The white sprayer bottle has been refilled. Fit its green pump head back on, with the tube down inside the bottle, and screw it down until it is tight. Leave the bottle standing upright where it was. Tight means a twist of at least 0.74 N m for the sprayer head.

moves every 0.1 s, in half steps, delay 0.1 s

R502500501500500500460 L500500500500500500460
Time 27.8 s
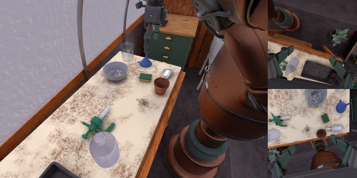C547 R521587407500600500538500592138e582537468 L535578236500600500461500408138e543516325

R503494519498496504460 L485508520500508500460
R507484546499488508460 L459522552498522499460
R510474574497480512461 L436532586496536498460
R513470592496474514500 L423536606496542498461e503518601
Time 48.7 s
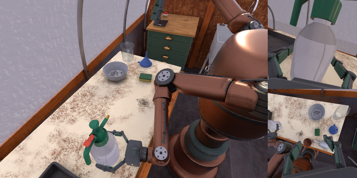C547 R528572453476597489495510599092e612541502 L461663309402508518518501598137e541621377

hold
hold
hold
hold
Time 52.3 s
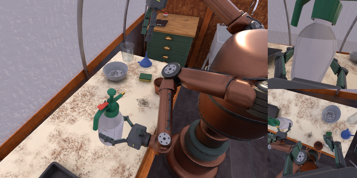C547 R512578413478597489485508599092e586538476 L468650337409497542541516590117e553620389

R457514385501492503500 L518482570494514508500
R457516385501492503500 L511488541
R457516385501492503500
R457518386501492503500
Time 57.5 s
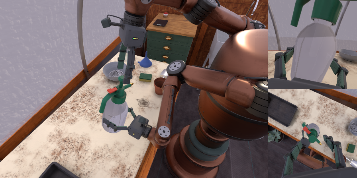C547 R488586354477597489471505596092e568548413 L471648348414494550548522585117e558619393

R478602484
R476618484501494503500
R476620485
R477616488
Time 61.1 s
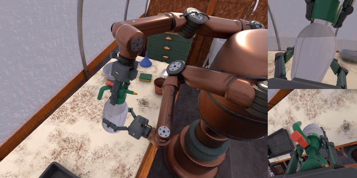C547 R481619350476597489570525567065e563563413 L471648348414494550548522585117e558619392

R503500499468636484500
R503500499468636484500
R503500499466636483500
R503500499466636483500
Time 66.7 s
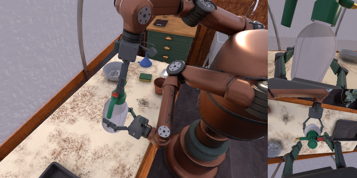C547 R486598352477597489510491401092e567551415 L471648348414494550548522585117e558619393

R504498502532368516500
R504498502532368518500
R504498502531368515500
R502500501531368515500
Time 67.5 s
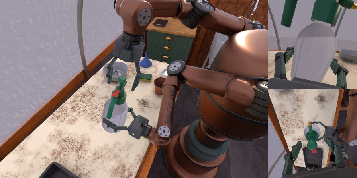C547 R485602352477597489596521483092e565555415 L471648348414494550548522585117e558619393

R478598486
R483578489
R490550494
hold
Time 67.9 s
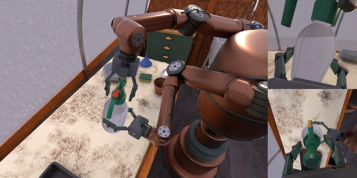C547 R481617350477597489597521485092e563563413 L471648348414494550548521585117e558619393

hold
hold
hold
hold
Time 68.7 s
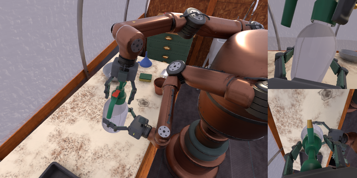C547 R481619349476597489596522485090e563564412 L471648348414494550548522585117e558619393

R502500501500500500460
R502498501500500500460
R502498501500500500460
R504498502500500500490
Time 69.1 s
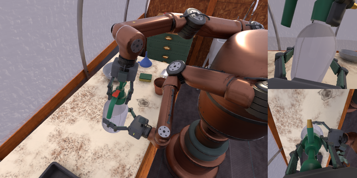C547 R481619349476597489596522485064e563564412 L471648348414494550548522585117e558619393

R504498502500500500490
R504498502496512498490
R502500501488548493500
R502500501479586489500
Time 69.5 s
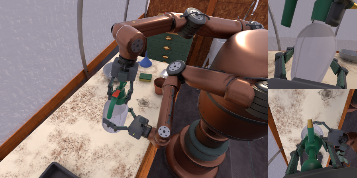C547 R481619349476596489596522482063e563564413 L471648348414493550548522585117e558619393

R503500499473614487500
R504498502469626485500
R504500502469628485500
R504500502468630482500
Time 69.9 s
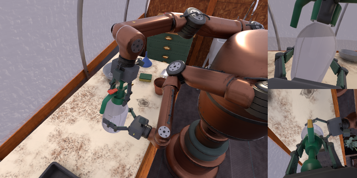C547 R481619349476596489570509429063e563563413 L471648348414493550548522585117e558620393

R504500502468630482500
R504502502468630482500
R504500500468630482500
R504500500468630482500
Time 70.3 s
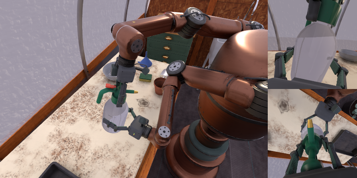C547 R480620350476596489506491401063e563563412 L471648348414493550548522585117e558620393

R503500499468630482500
R503502499468630484500
R504500500468630484500
R504500500468630484500
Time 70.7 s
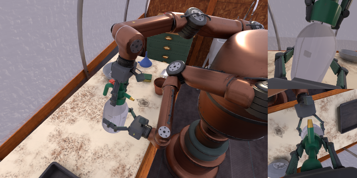C547 R480620350476597490439477424063e564563411 L471648348414493550548521585117e557620392

R504500500466630483500
R505500498466630483500e501492498
R503500497466630483500
R503500497469622485500
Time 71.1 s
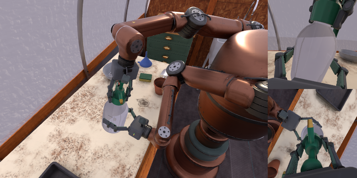C547 R480620350477597489404475488063e564562411 L471648348414494550548521585117e557620392

R503498497475598487500
R503498497480574492500
R502500496483556493500
R501500498485546494500
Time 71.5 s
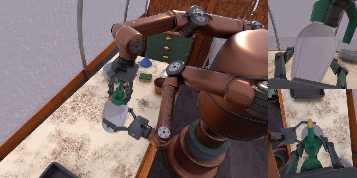C547 R481620350477597490410482540063e564561411 L471648348415494552550521584117e556620392

R501500498489534495500
hold
hold
hold
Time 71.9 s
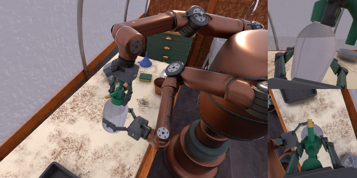C547 R481620350477597490416485553063e564561411 L471648348416495553551521583117e556620391

hold
hold
hold
hold
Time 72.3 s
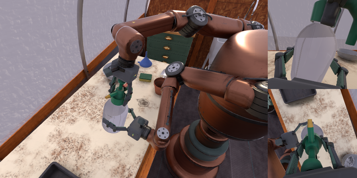C547 R481620350477597490416485553063e564561411 L471648348416495553551521583117e556620391

hold
hold
hold
hold
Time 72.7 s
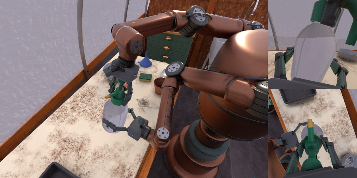C547 R481620350477597490416485553063e564561411 L471648348416495553551521583117e556620391

hold
hold
hold
hold
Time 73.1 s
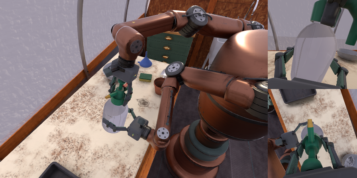C547 R481620350477597490416485553063e564561411 L471648348416495553551521583117e556620391

hold
hold
hold
hold
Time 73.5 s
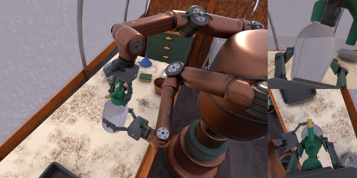C547 R481620350477597490416485553063e564561411 L471648348416495553551521583117e556620391

hold
hold
hold
R501498498
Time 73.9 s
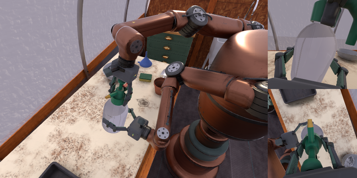C547 R481620350477597490416485553063e564561411 L471648348416495553551521583117e556620391

hold
hold
hold
hold
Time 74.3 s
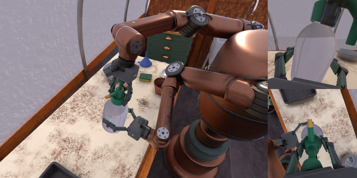C547 R481620350477597490416485553063e564561411 L471648348416495553551521583117e556620391

hold
R501498498496508498540
R501498498496508498540
R501498498496508498540
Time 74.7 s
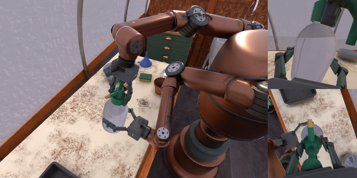C547 R481620350477597489417486554066e564561411 L471648348415494552549522584117e557620392

R502498501497504501536
R502498501497502501500
hold
hold
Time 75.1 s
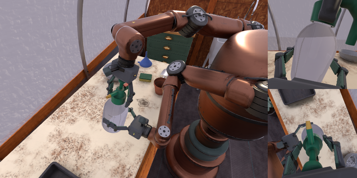C547 R481620350477597489418487556098e564561412 L471648348414493550548522585117e558619393

hold
R502496501
R506480502
R511458505
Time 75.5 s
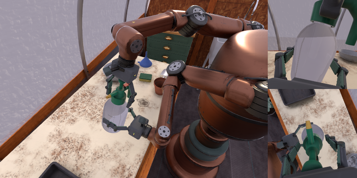C547 R481620350477597488418487556105e564561412 L471648348414494550548522585117e558619393

R520428508
R528404512
R535384515
R539376516 L502496496501498498500
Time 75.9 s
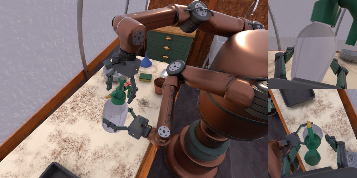C547 R483609351476596488418487556105e566553414 L471648348414493550548522585117e558619393

R550380525 L493500465505490493500
R564394533 L486506425510480487500e467490480
R585414544 L478510391512470481500e452486469
R597432547 L476512377513466479500e446482464
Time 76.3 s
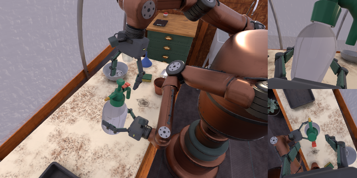C547 R491591355476596488418486556105e571540423 L469649342411496545543517588117e554618390

R581456538 L475514374513464479500e448482463
R553476524 L475516379515466480500e449482461
L475522388514468482500e452488460
L478532397511474483500e457496458
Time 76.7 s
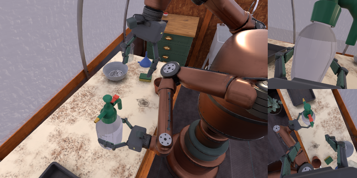C547 R503584360475596488418486556105e575532433 L465652323404503527528506596117e545616384

L481540421506482490500e467510460
L488540445e476520464
L495538470501494498500
L499534487
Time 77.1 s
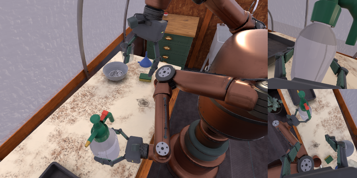C547 R503584360476596488418487556105e575532433 L461658310402508518518501598117e541619378

L500522496
hold
L502500501
hold
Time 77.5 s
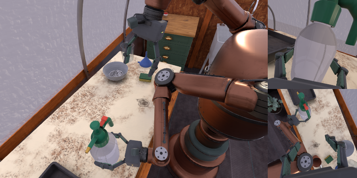C547 R503584360477597488418487556105e575532433 L461663309402508517517500599117e541620377

R502498501
hold
hold
hold
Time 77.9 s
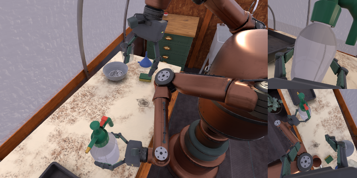C547 R503584360477597488418487556105e575532433 L461663309402508517517500598117e541620377

hold
hold
hold
hold
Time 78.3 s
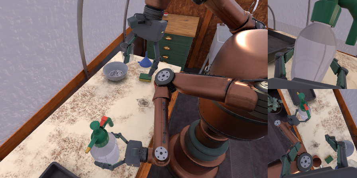C547 R503584360477597488418487556105e575532433 L461663309402508517517500598117e541620377

hold
hold
hold
hold
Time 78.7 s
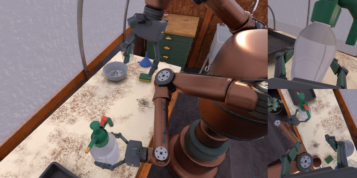C547 R503584360477597488418487556105e575532433 L461663309402508517517500598117e541620377

hold
L502498501500500500521
hold
hold
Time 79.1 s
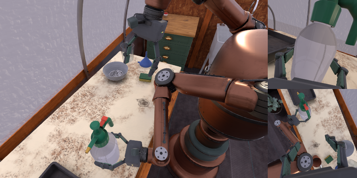C547 R503584360477597488418487556105e575532433 L461662309402508517517501598120e541620377

hold
hold
hold
L504500500
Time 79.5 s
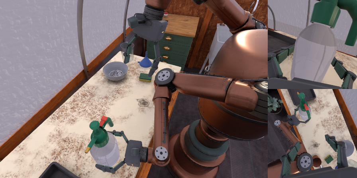C547 R503584360477597488418487556105e575532433 L461662309402508517517501599138e541620377

L523498497
L549498492
L572494489
L583490487e508514501
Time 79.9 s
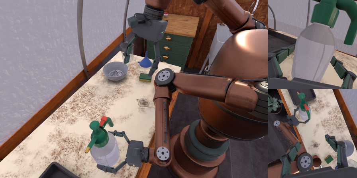C547 R503584360477597488418487556105e575532433 L465662308402509517517500599138e542622378

L590480486500502500500e505510498
L593470485e502508496
L594448483e498504495
L593432485e493498495
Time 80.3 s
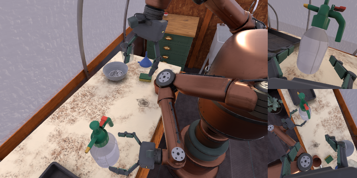C547 R503584360477597488418487556105e575532433 L479659305402509517517500599138e543623378

L572438489
L544460494
hold
hold
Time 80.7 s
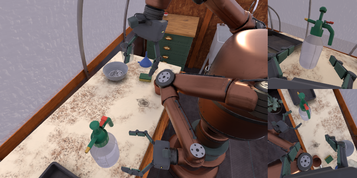C547 R503584360477597488418487556105e575532433 L490651303402509517517500598138e542622377

L500498500
hold
hold
hold
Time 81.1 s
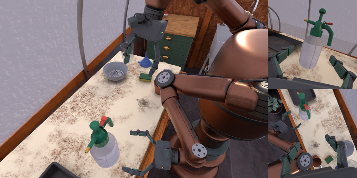C547 R503584360476597488418487556105e575532433 L490651303402509518518500598138e542622377

hold
hold
L499498502
hold
